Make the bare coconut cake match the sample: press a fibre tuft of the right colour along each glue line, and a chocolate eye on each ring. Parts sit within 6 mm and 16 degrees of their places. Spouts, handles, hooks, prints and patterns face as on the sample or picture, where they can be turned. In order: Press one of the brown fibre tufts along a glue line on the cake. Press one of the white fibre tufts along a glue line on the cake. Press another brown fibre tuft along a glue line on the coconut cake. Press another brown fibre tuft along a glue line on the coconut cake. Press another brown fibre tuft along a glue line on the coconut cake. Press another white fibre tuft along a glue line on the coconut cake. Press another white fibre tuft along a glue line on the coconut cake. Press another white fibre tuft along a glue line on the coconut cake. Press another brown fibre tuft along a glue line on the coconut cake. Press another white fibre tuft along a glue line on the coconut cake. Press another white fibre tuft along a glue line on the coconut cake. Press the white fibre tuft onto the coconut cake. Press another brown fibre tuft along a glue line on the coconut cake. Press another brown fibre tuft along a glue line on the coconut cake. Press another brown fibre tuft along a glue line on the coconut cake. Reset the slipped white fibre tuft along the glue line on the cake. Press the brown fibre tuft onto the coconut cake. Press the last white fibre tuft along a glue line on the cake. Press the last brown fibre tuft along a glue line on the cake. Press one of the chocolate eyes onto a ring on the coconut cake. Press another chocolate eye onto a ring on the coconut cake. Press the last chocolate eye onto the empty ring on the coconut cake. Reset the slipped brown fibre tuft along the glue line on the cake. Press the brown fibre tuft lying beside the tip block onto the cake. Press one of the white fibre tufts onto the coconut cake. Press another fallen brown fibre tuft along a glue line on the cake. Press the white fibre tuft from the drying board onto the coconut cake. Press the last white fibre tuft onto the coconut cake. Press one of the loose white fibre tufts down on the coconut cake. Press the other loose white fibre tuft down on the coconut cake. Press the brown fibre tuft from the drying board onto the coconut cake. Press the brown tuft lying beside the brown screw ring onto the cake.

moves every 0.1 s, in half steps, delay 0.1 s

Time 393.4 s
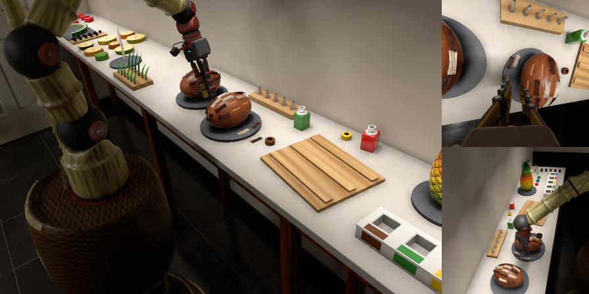C534 R476640544516597481564475427018e415521481

R499544498522494518500
R499538496517496515500
R501528496512496509500
R501516498507498506500
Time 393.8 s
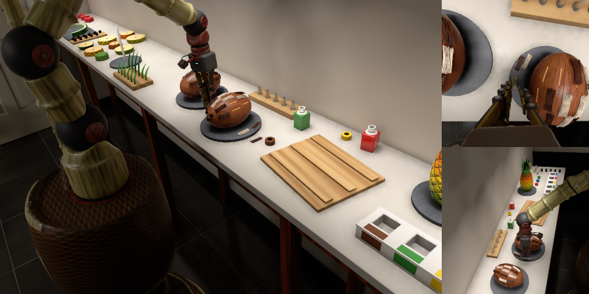C534 R476648544506600493568491427018e417522479

R499506498
R499500498
hold
hold
hold
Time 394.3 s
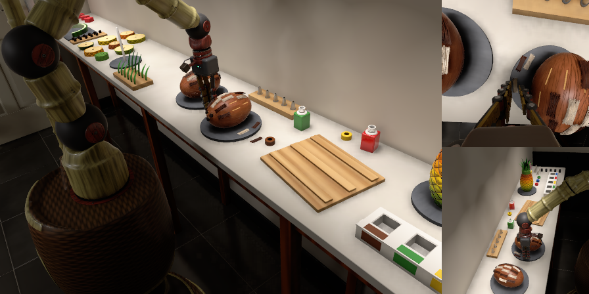C534 R477650544504600495569494427018e418522480

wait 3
R499506498502500501500
R499516498
R499518496501502502500
R501512496
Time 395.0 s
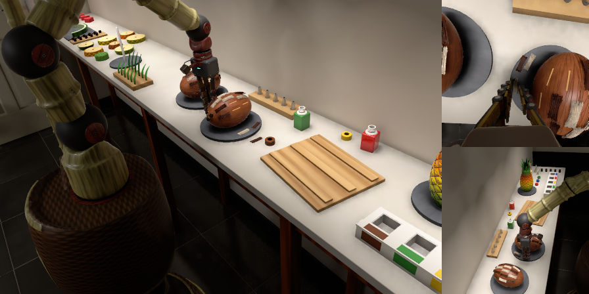C534 R476652544504600496569494427018e419523480

R501504498
Re499510498
hold
hold
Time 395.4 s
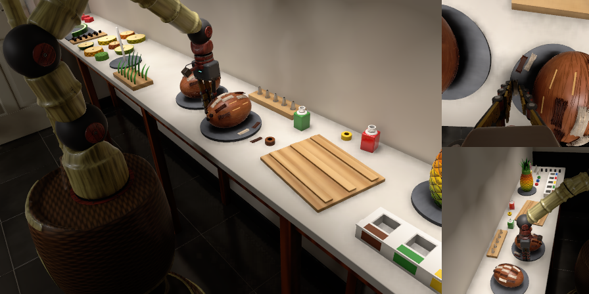C534 R477654544503600496568495427018e419524481

hold
hold
R499500498
hold
R499500498
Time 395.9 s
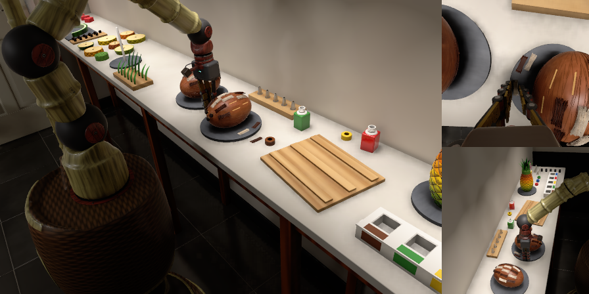C534 R477654544503600496568495427018e419524481

hold
R501500498
hold
R499500496
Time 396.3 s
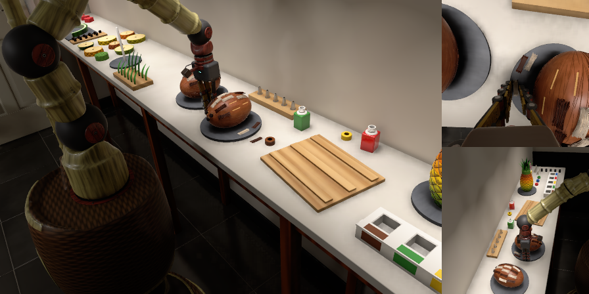C534 R477655544503600496568495427018e420524481

hold
R499498498
R499498498
R499500498
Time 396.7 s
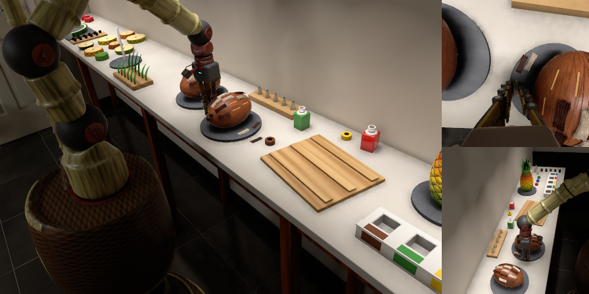C534 R477655544503600496568495427018e420524481

hold
R501500498
hold
hold
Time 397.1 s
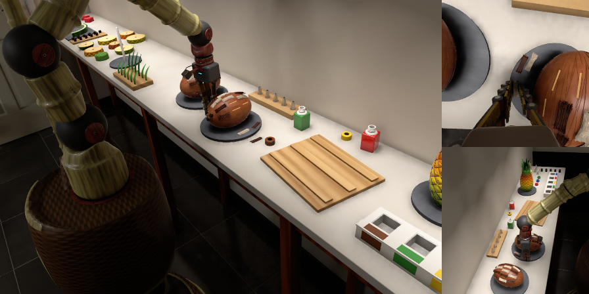C534 R477656544503600496568495427018e420525481

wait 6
R499494498501500498491
R499490498
R499484498
R497476497500498500500
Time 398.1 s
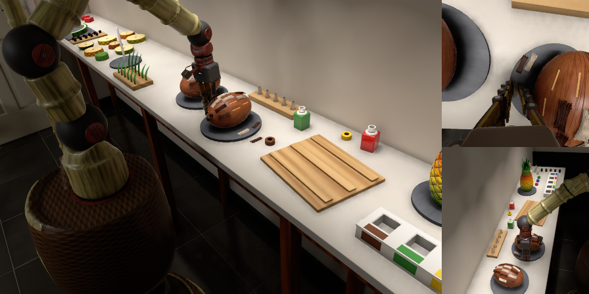C534 R477655544504600496568495427018e419524481

R494458490500494500500
R490442483502490499500
R482428466503486497500
R478420451503482495500
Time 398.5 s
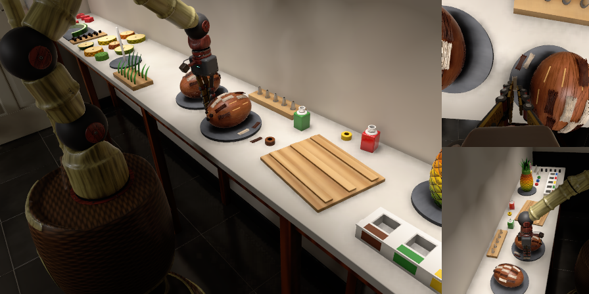C534 R475645542505600498572495431008e413519473

R477420436507478489500
R480424425508474486500
R483434413506472485500
R489444406506470483500
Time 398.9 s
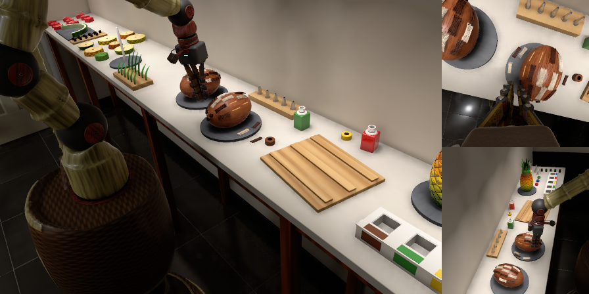C534 R471631530512599504581492442008e400515457

R499456401505470483500
R509468395502468484500
R523484394498468485500
R534498395495468486500
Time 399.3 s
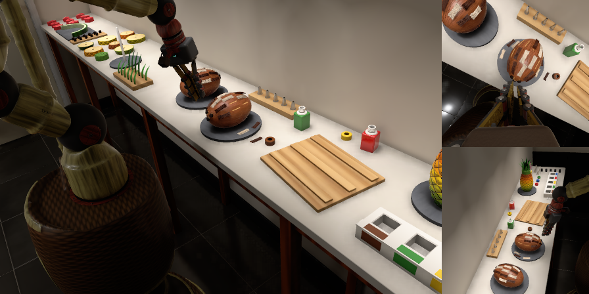C534 R471621506524596514592483464008e374518438

R545510400492468492500e465510532
R555520407489466495500
R565530416485466500500
R574534422484468504500
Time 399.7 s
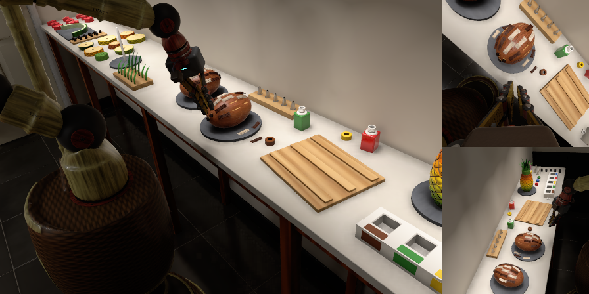C534 R481624486525595516597477490008e374518448

R580542432483470508500
R586544440481470510500
R587546450480470511500
R591546460484470512500
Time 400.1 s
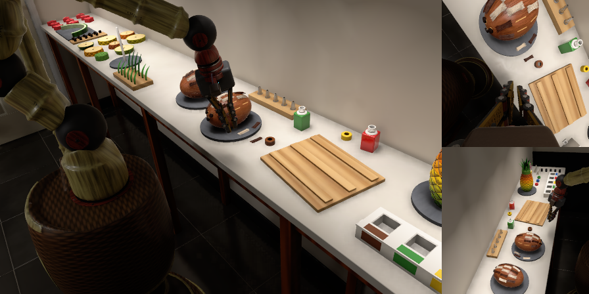C534 R496632474516598511598483512008e393516453

R593546467486472513500
R593546475487474511500
R588542486490478508500
R578536494493482504500
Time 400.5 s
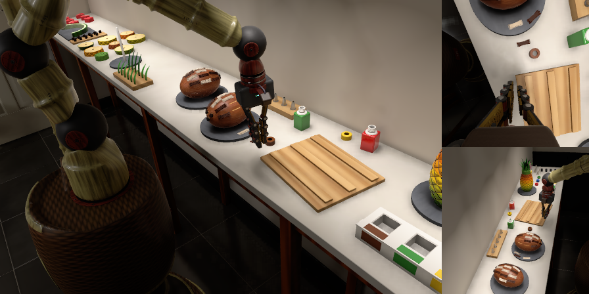C534 R518643466502600502593497536008e429521457

R558530499495488503500
R537524501498492499500
R518514501501496498500
R506506500501498498500
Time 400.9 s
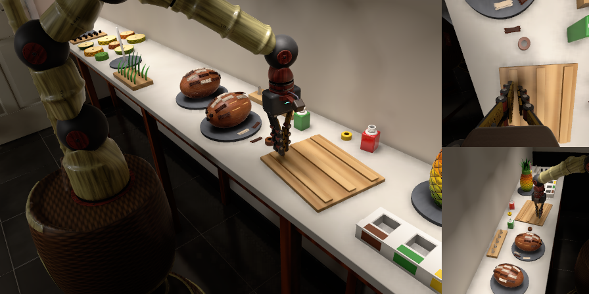C534 R529649466499600500590500544008e440525458

hold
hold
hold
hold
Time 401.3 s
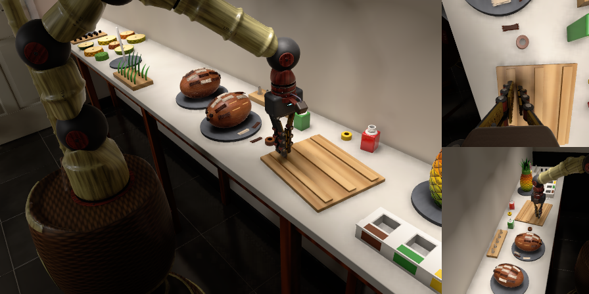C534 R530650466500600500590500544008e441526458

hold
R497498503
hold
R498498501
hold
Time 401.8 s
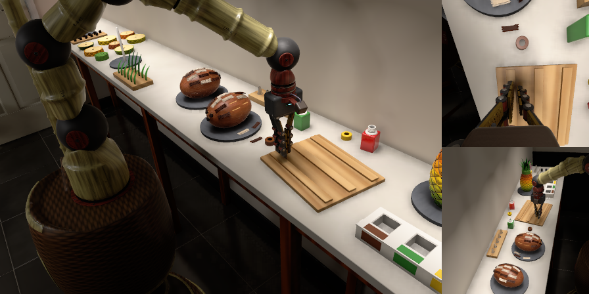C534 R530650467500600500590500544008e441526458

hold
R493480511498506499511
R490462524496514501500
R484452539492522500500
R478456552490528499500
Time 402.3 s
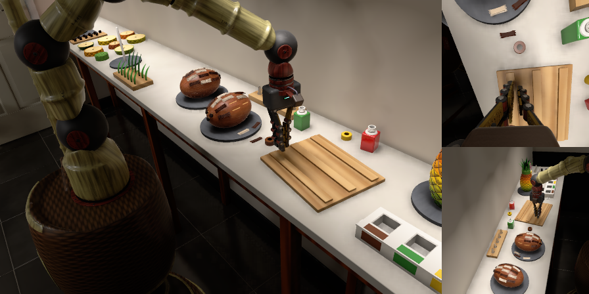C534 R528644471500600497594501535008e437523460

R476460560489532501500
R478464562491534502500
R480466561489534501500
R479470557489534501500
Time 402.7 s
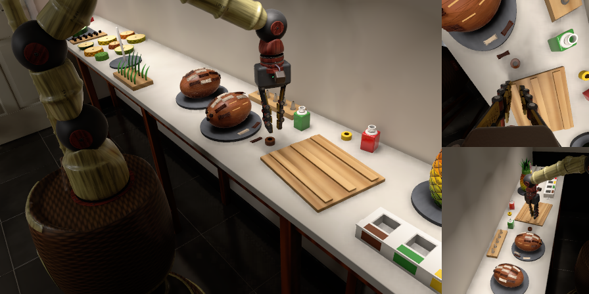C534 R524637485498599488599503511019e435521465

R480474555489534501500
R480476555491536502500
R480476553491536502500
R480478553489534501500
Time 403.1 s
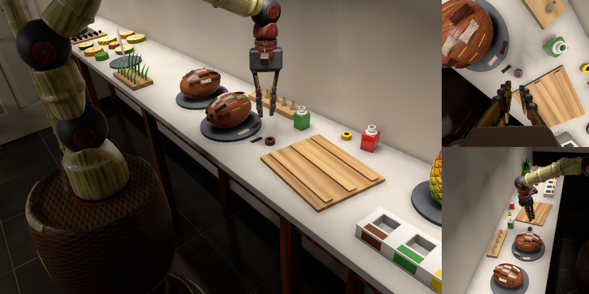C534 R520632497493598481599504484019e436522471

R480478553490534499500
R480480553490534499500
R480480553491534502500
R480482553491534502500
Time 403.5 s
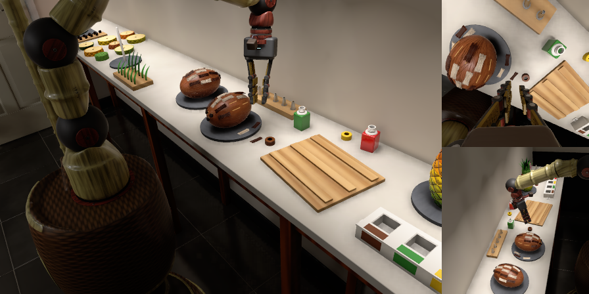C534 R516627509488596475591501459019e439523478

R480484555489534501500
R479484558489536501500
R476488562489536501500
R474490561491534502500
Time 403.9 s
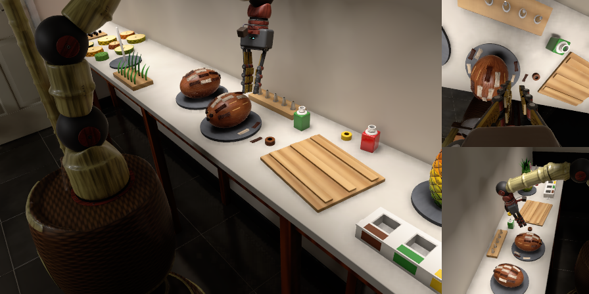C534 R511625523480594471577497437019e443526486

R470496560491532502500
R471504555492528500500
R475512541494520500500
R480518522498514501500
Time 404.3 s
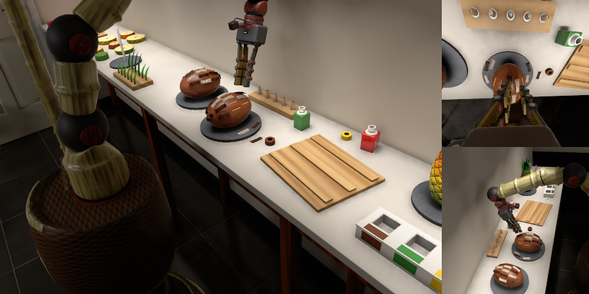C534 R505626535474592469563492423019e445529493

R488514505500508500500
R495506497500504500500
hold
hold
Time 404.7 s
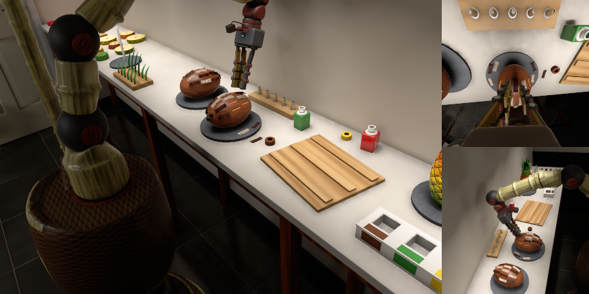C534 R504628536472591470560491420019e446530494

hold
hold
hold
R500496494
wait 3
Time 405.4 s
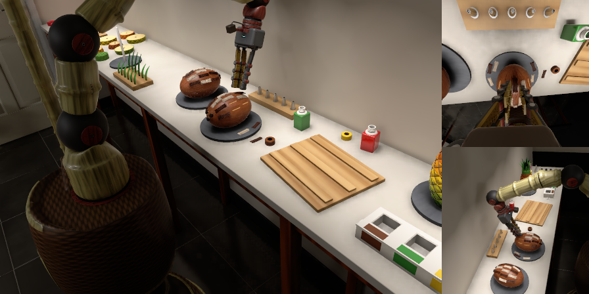C534 R504628536472591470560491420019e446530494

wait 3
R500506500494498500500
R499514504489496503500
R498516501491498504500
R497508497
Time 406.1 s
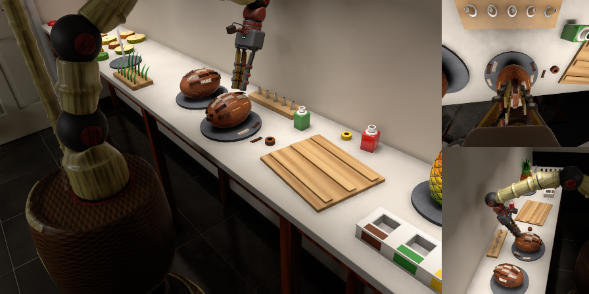C534 R504631537472589465561488422019e448533497

R496502493
R496500493
hold
hold
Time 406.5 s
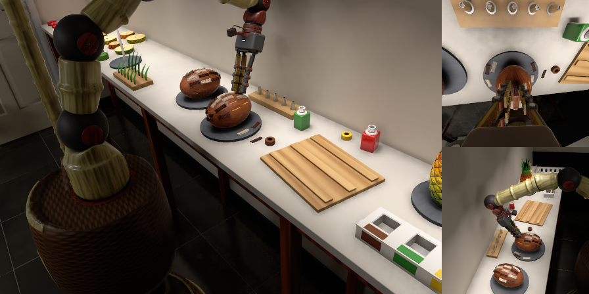C534 R504632536471589464561488422019e448533497

hold
hold
R499500498
hold
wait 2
